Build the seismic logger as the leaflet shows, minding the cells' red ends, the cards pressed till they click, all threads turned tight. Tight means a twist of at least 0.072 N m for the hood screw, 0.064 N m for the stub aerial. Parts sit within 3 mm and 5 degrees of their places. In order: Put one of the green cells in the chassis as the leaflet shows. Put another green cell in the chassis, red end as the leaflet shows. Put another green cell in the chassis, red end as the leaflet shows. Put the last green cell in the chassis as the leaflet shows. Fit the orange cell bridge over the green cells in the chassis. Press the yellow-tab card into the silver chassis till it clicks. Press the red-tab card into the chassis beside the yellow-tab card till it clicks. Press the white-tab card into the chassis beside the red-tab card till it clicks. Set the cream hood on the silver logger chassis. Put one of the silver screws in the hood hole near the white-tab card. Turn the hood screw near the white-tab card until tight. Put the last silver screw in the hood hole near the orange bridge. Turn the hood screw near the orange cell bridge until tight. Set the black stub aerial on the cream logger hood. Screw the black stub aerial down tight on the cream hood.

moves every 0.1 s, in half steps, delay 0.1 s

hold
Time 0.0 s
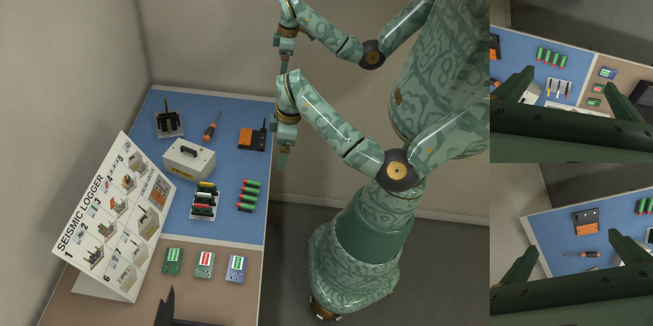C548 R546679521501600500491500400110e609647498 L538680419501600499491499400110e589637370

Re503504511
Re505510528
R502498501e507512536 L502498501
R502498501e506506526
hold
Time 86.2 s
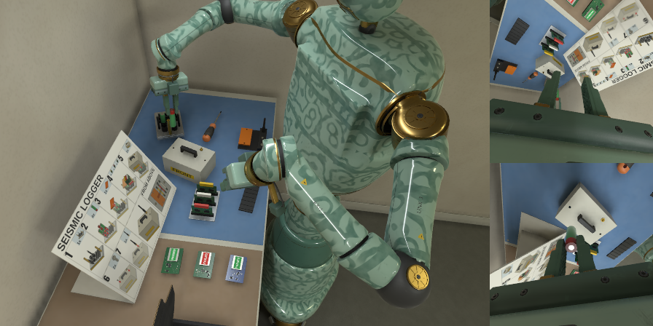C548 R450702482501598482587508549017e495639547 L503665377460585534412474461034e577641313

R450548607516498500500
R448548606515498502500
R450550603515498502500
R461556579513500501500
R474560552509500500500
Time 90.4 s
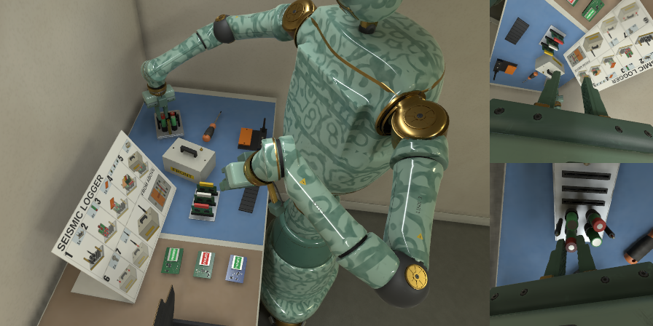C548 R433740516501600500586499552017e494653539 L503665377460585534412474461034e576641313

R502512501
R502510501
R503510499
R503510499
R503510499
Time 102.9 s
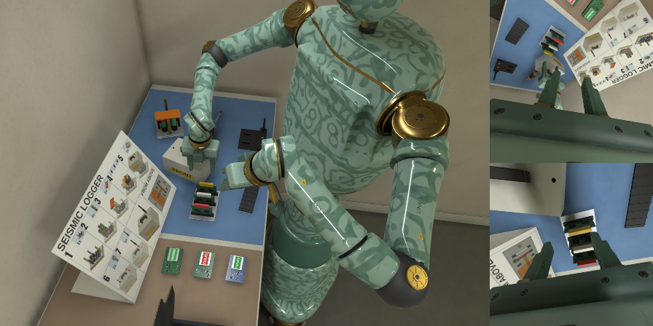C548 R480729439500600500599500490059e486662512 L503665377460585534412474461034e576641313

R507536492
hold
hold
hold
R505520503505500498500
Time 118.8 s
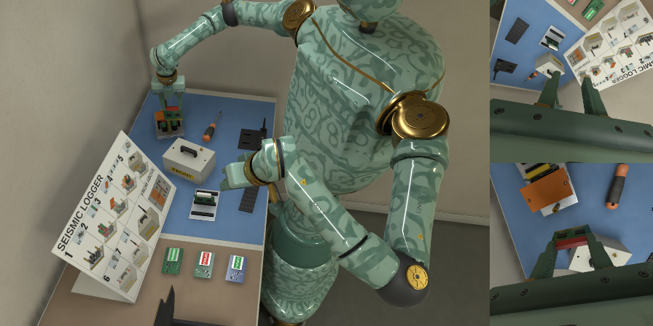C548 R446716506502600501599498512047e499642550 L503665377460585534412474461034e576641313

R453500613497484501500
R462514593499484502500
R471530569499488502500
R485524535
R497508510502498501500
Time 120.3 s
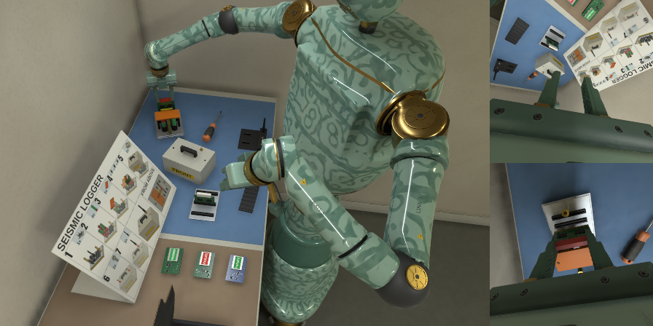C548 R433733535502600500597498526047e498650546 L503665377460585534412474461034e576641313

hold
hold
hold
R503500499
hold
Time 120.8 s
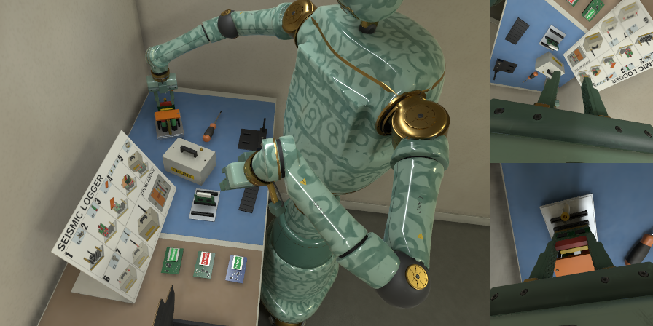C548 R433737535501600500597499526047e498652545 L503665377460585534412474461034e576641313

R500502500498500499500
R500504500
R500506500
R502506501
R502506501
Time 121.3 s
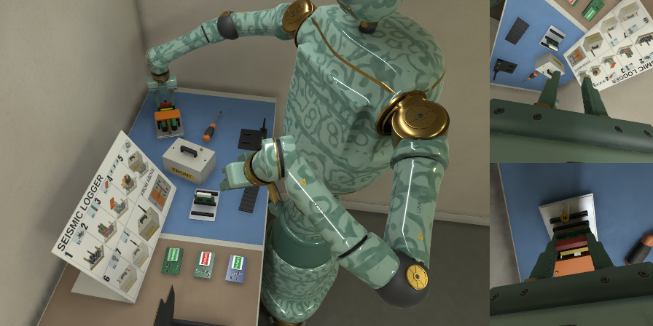C548 R433738535502600499597498526047e497652544 L503665377460585534412474461034e576641313

R500506500
R500508500
hold
hold
R500502500
R500502500498500499500
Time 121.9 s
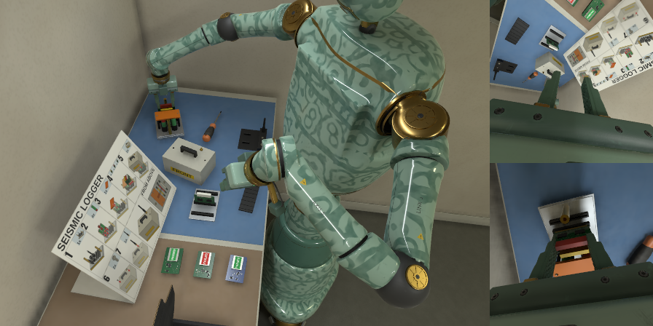C548 R433740535502600499597499526047e497653543 L503665377460585534412474461034e576641313

hold
hold
R503504499
R503510499
R503514499
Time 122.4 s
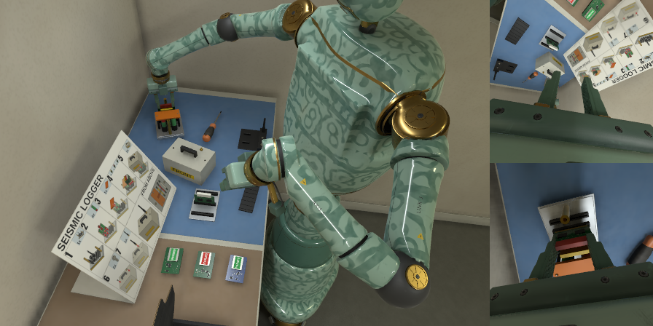C548 R433740535502600499597498526047e497653543 L503665377460585534412474461034e576641313

R501514498500500500500
R501516498
R500516500
R501514498
hold
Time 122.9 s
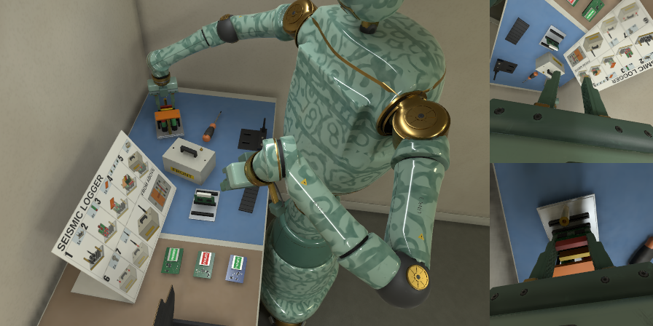C548 R434742535501600499597499526047e497654542 L503665377460585534412474461034e576641313

hold
R502510501
R502506501498500499511
hold
hold
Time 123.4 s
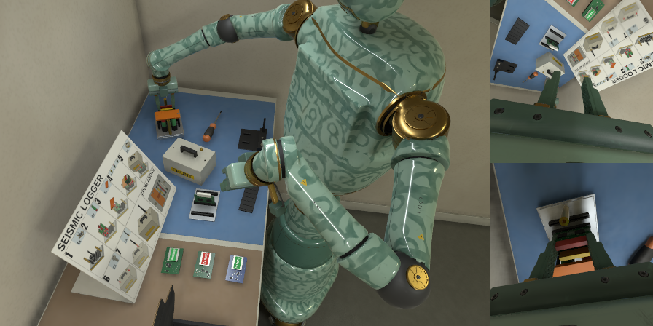C548 R434742535502600499597499526057e497654542 L503665377460585534412474461034e576641313

R501502498
R501496498
R501472498
R502446492
R513440459
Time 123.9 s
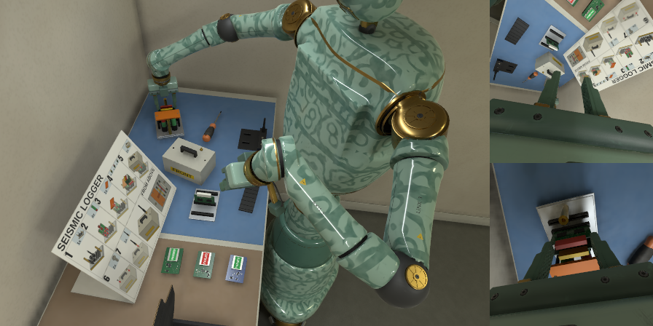C548 R434740534502600498597499526058e498653544 L502665377460585534412474461034e576641313

R525450422500502500500
R531462398
R533470390501504498503
R537476388501506498500
R542480388500508500500
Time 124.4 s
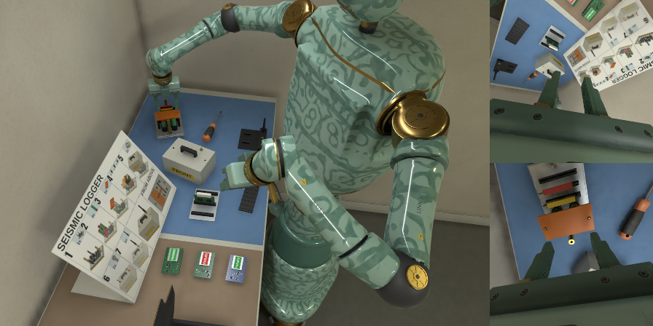C548 R440727514501600499597499524058e499648548 L503665377460585534412474461034e576641313

R549486392500510500500
R555492393500514500503
R561500399501520498503
R564506401500524500500
R567510400500524500500
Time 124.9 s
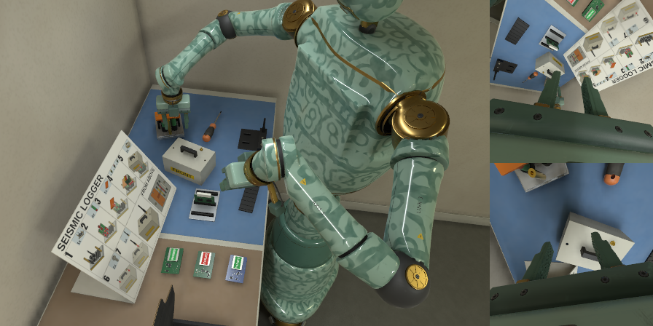C548 R454724484501600500599499512061e495652541 L503665377460585534412474461034e576641313

R564510401498522499500
R557506397498518499500
R552504394500512500500
R548504389500508500500
R543502389
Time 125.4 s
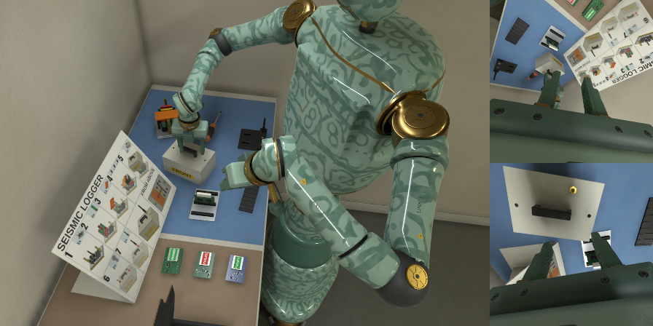C548 R471726456501600499600499494061e490660525 L503665377460585534412474461034e576641313

R541504390500502500500
R537512397
R525534429
R514552467
R506540490
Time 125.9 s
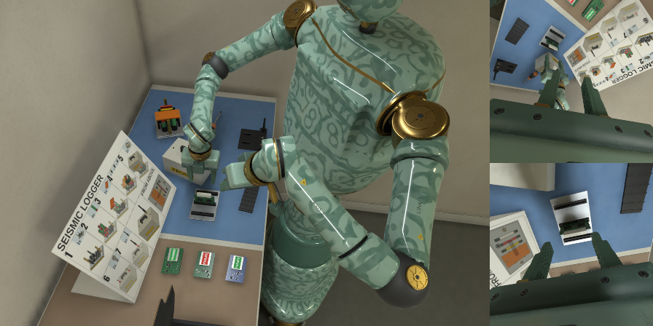C548 R481730429501600500600499491061e487667501 L503665377460585534412474461034e576641313

hold
hold
hold
R499522497507502499497
R500542496514502499500
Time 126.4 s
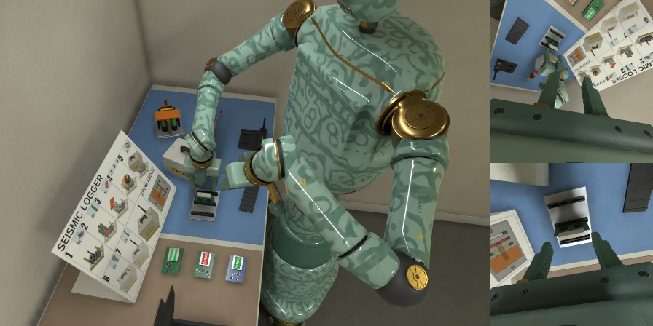C548 R482735427501600499600499492061e489670499 L503665377460585534412474461034e576641313

R500542496
R501532498504500500500
R502516501
R501504503
hold
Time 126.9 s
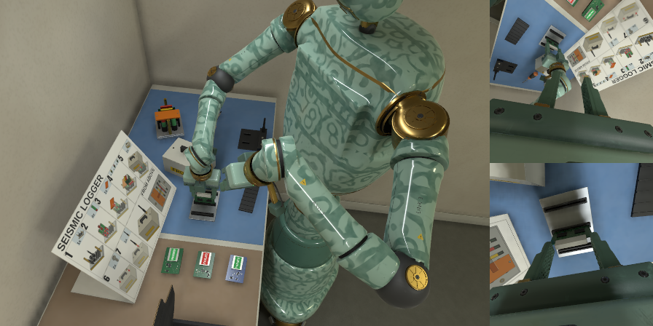C548 R482745427501600507600499491058e491672492 L503665377460585534412474461034e576641313

R500500500500500500480
hold
hold
hold
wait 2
R503478499
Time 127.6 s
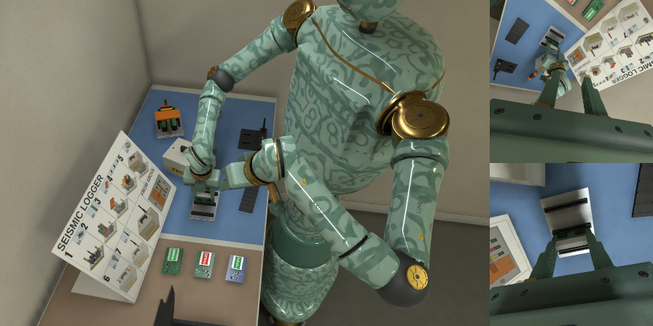C548 R481745427501600507600499491047e491673492 L503665377460585534412474461034e576641313

R500456500
R488434509498494499500
R477418521498488499500
R458414543501480498500
R441418561499472497500
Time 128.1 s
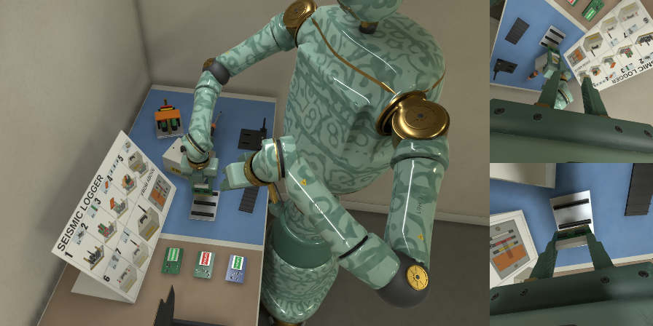C548 R479731429501600506600499495047e487667497 L503665377460585534412474461034e576641313

R435428571499470497500
R438438582499472497500
R448454597498478499500
R459472607497484501500
R470492616498490499500
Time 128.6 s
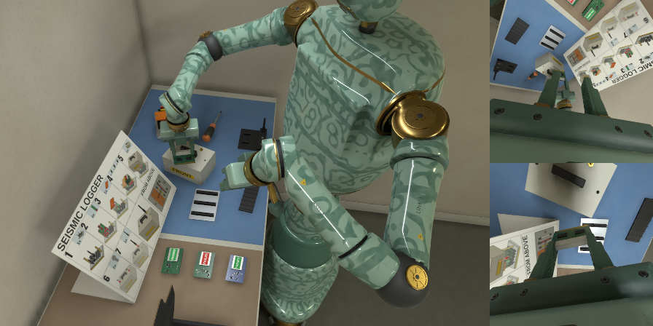C548 R463713449501600504598498520047e483654516 L503665377460585534412474461034e576641313

R477506620498496499500
R481514620
R484516619497500501500
R480514619
R473512618
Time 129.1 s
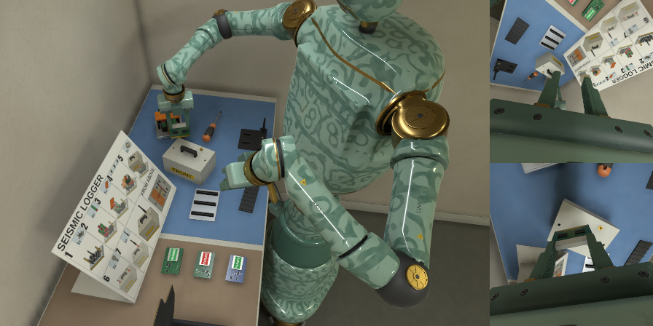C548 R456715482501600502597498525047e493648541 L503665377460585534412474461034e576641313

R467508617498500499500
R462504614
R457500611499498502500
R449498612499498502500
R445494607
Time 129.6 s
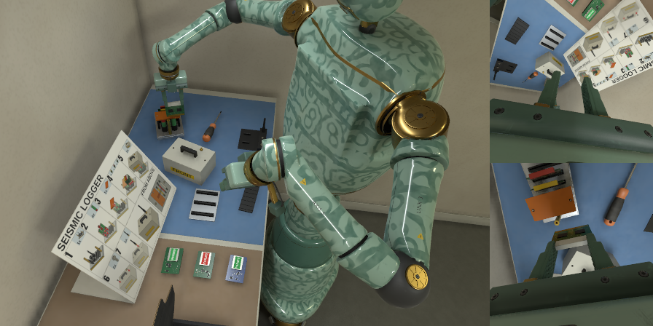C548 R446717514501600500597499525047e502641554 L503665377460585534412474461034e576641313

R448498602500500500500
R456514583
R469530560499500502500
R483524530
R495508509
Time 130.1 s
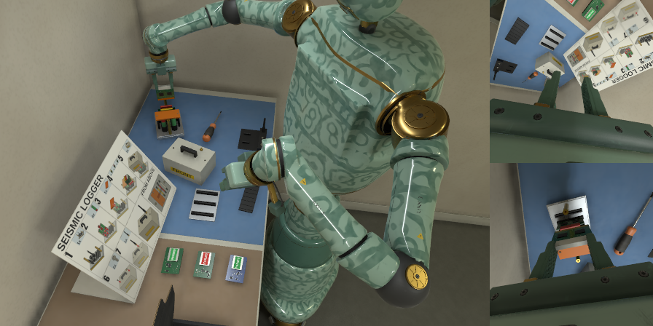C548 R433720539501600499597499525047e501643552 L503665377460585534412474461034e576641313

hold
R502500497
hold
hold
hold
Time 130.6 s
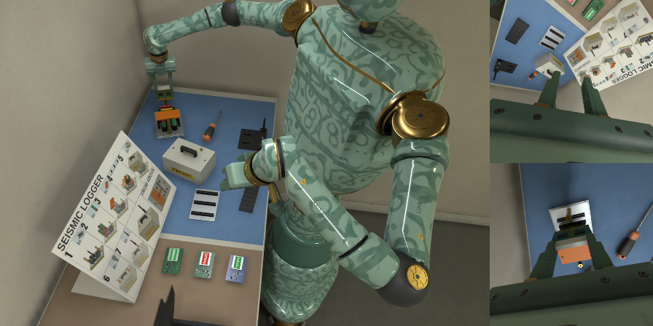C548 R432721540501600499597500525047e500644551 L503665377460585534412474461034e576641313

R499500497
hold
R501498498
hold
hold
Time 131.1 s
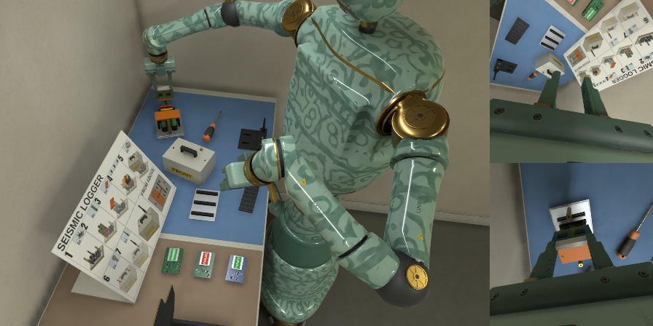C548 R432721539501600499597500525047e500644551 L503665377460585534412474461034e576641313

R502518501
R499538502
R499548502
R499550497
R501550498
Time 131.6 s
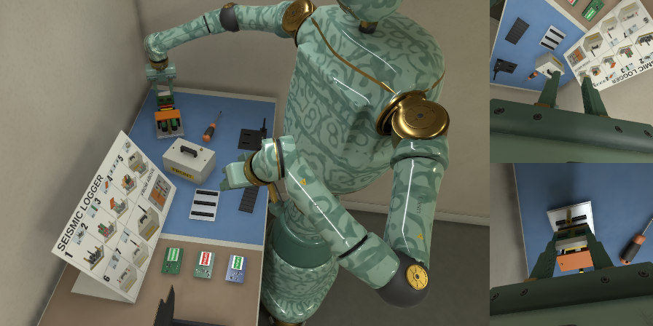C548 R432729539501600499597499525047e499647549 L503665377460585534412474461034e576641313

R502546501
R502528501
hold
hold
hold
hold
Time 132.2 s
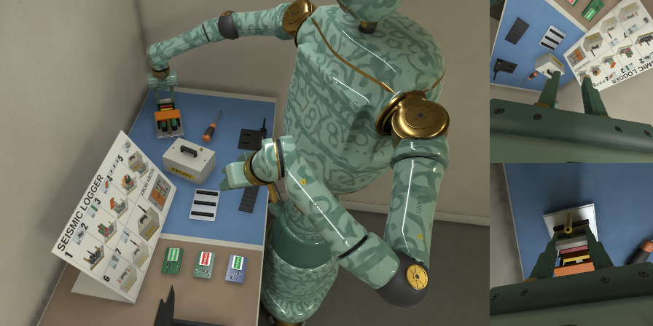C548 R432737539500600499597500525047e498652545 L503665377460585534412474461034e576641313

hold
R499498502
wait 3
R500500500
R502506501499500497500
R502508501
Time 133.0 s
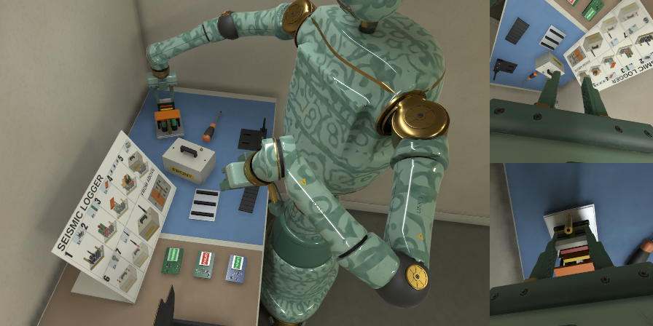C548 R432737540501600499597499525047e498652544 L503665377460585534412474461034e576641313

R501508498
R500508500
R500508500
R502506501
hold
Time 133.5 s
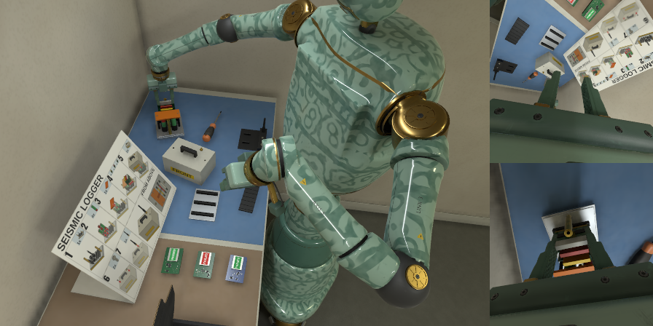C548 R432740540502600499597499525047e497654542 L503665377460585534412474461034e576641313

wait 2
R502504501
R502510501
R500514500
R500514500
R502514501
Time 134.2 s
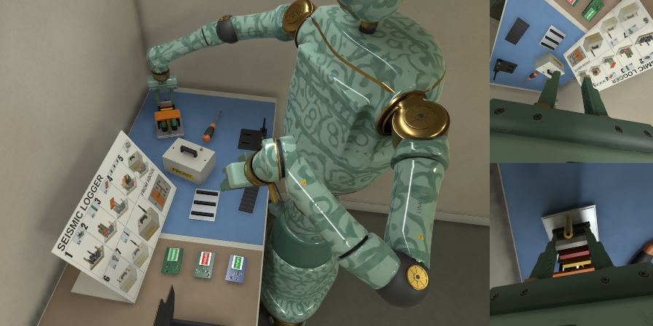C548 R432741540502600499597499525047e497655541 L503665377460585534412474461034e576641313

R502516501
hold
hold
hold
R502510501
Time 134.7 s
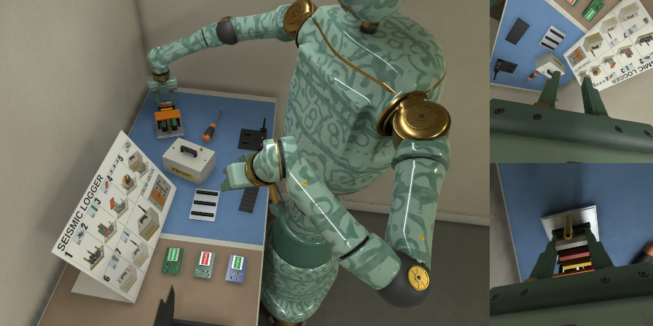C548 R432742540501600499597499525047e496655541 L503665377460585534412474461034e576641313

R502506501500500500511
hold
hold
hold
R501498498
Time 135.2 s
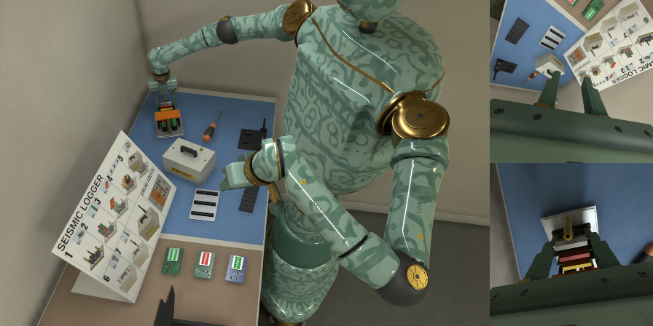C548 R432742540501600499597499525057e497655541 L503665377460585534412474461034e576641313

R501472498
R504442493
R516428463495498502500
R532430431490496501500
R541432410487494499500
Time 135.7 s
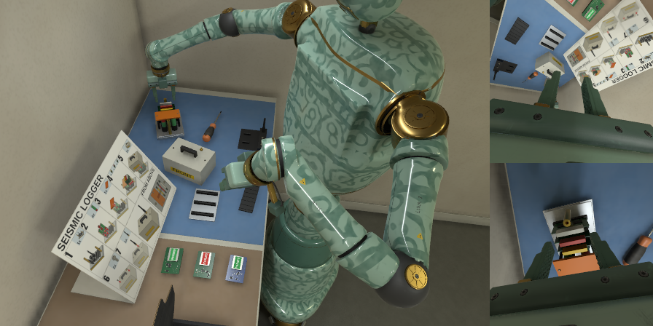C548 R434732536501600497597500526058e500650548 L503665377460585534412474461034e576641313

R542436400484494500500
R543438398484494500500
R545438399484494500500
R546436397484494500500
R544436396486494501500
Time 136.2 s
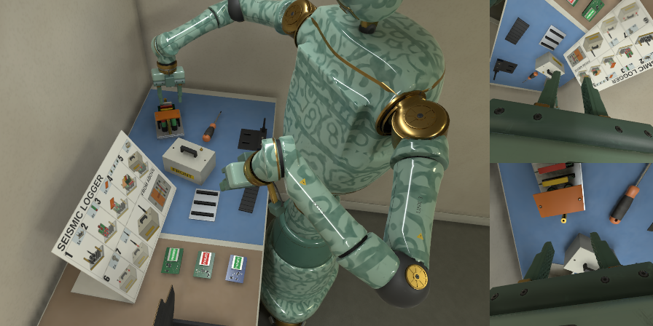C548 R445715510500599485595505531058e504641556 L503665377460585534411474461034e576641313

R543436398485494503500
R544438396483494502500
R544436396483494502500
R544436396485494503500
R544436396485494503500
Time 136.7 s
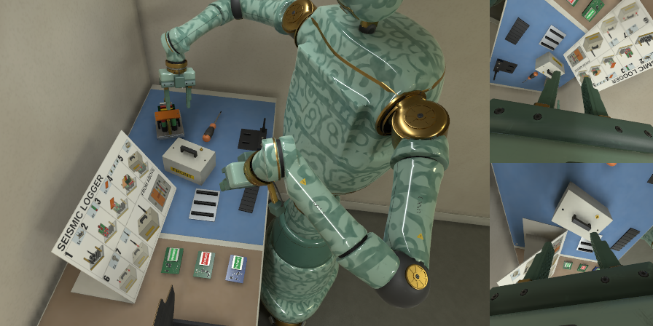C548 R457698482499596471593511534058e503639555 L503665377460585534412474461034e576641313

R544436396486494501500
R543436398485494503500
R542438400485494503500
R543438398485494503500
R542438400485494503500
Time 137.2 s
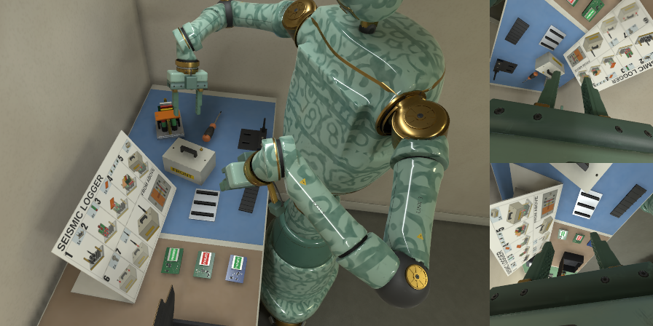C548 R469680454498591459591519537058e493643544 L503665377460585534412474461034e576641313

R545436399485494503500
R543440407486496504500
R525462443490498501500
hold
R502500501
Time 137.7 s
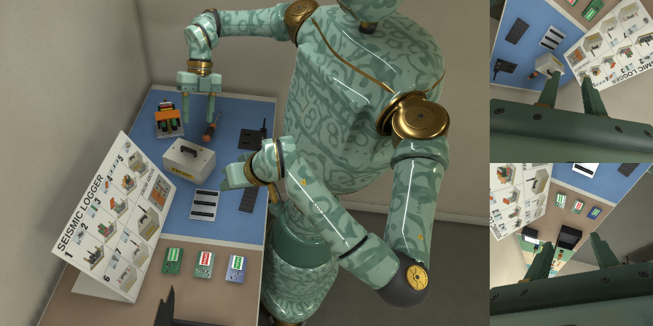C548 R479665430497586448589526538058e483643527 L503665377460585534412474461034e576641313

hold
hold
B500501495
B501502486
B501503476
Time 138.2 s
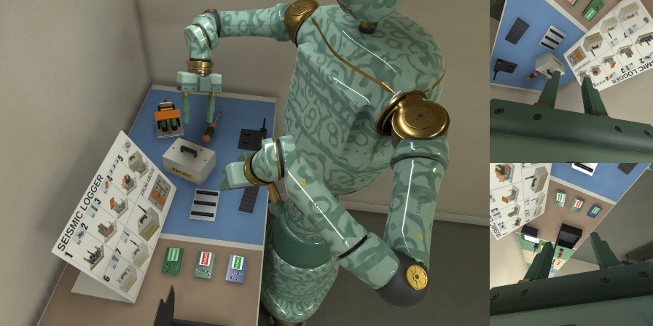C548 R480665431498585448589526538058e483643527 L502665377460585535411474462034e576641313

B502504467
B502506458
B503507450
B503508442
B503509435
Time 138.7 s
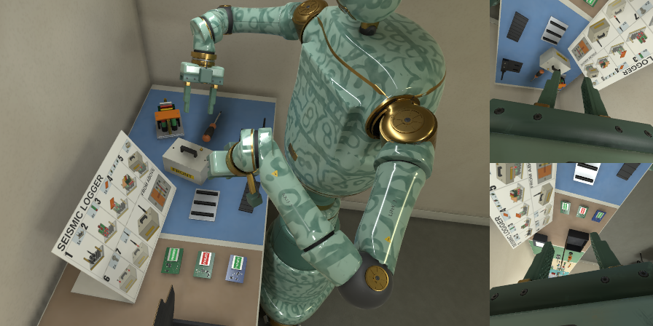C548 R479665442490585448593526525058e496643537 L494665386465585540407474474034e558641312

B504510430
B504510426
B504510422
B505510421
B505511421
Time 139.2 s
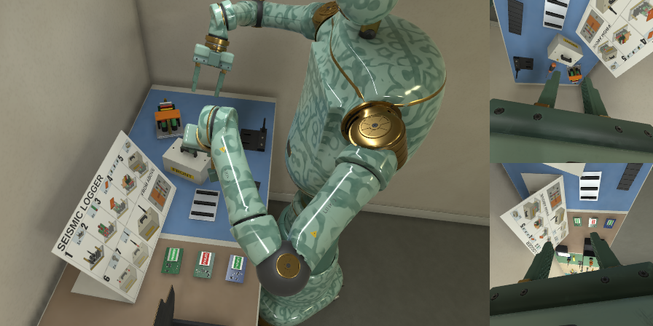C548 R482665464477585453597526499058e524643552 L482665406477585548403474500034e523641318

B504511421
B504511423
B504510426
B504509431
B504509435
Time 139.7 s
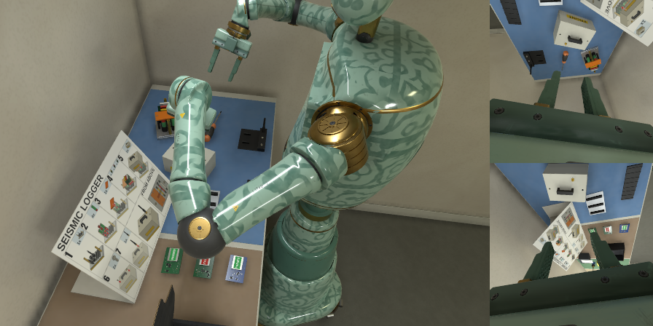C548 R492665486464585462592526471058e558643557 L475665431492585552408474529034e488641334

B503508442
B503507450
B502506458
B502504467
B501503476
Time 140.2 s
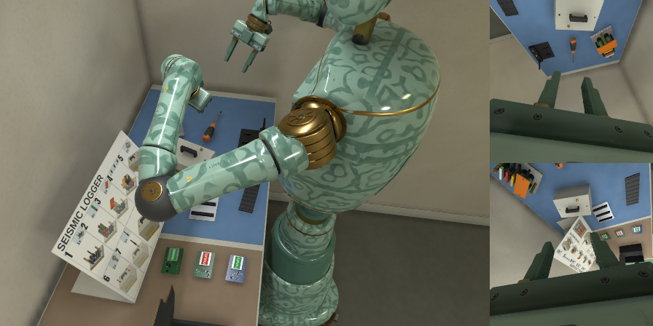C548 R503665500457585470584526452058e582643556 L475665450503585552416474547034e467641352

B501502486
B500501494
B501500493
B502499485
B503499475
